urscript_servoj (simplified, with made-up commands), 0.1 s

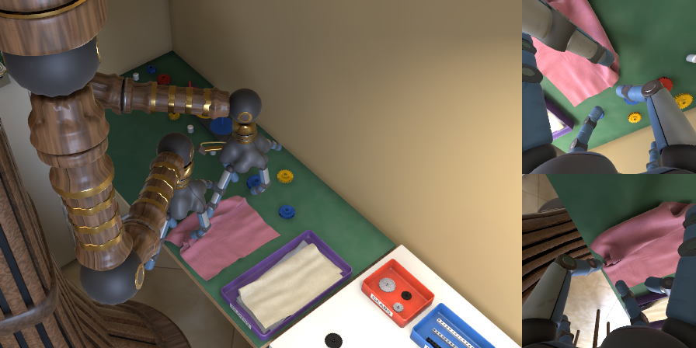R joints -79 -13 22 93 4 -81 110, 313 22 866, 1 -1 -100, 59 -80 1, 44, tips 0 -32 179, 145 0 158, 0 32 179, -145 0 159. L joints 51 2 -72 82 1 -82 -40, 509 89 878, 1 1 -100, -48 88 0, 44, tips 0 32 179, 146 0 158, 0 -32 179, -146 0 157. Torso joints 723. Base. Camera 21 -1018 2297, 29 59 -75, 91 -41 3
right: servoj([-1.3773, -0.2291, 0.3915, 1.6212, 0.0767, -1.4119, 1.9173])
right: rq_move(197)
right: set_thumb([0.000, -0.032, 0.179])
right: set_index([0.145, 0.000, 0.158])
right: set_middle([0.000, 0.032, 0.179])
right: set_ring([-0.145, 0.000, 0.159])
left: servoj([0.8830, 0.0285, -1.2653, 1.4373, 0.0143, -1.4342, -0.6920])
left: rq_move(198)
left: set_thumb([0.000, 0.032, 0.179])
left: set_index([0.146, 0.000, 0.158])
left: set_middle([0.000, -0.032, 0.179])
left: set_ring([-0.146, 0.000, 0.157])
set_torso([0.723])
set_base([0.000, 0.000, 0.0000])

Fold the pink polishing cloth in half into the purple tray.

right: servoj([-1.3760, -0.2282, 0.3908, 1.6196, 0.0827, -1.4100, 1.9155])
right: set_thumb([0.000, -0.031, 0.179])
right: set_index([0.146, 0.000, 0.158])
right: set_ring([-0.146, 0.000, 0.158])
left: servoj([0.8841, 0.0264, -1.2632, 1.4367, 0.0127, -1.4335, -0.6863])
left: set_middle([0.000, -0.031, 0.179])
left: set_ring([-0.145, 0.000, 0.158])
set_base([0.000, 0.000, 0.0002])
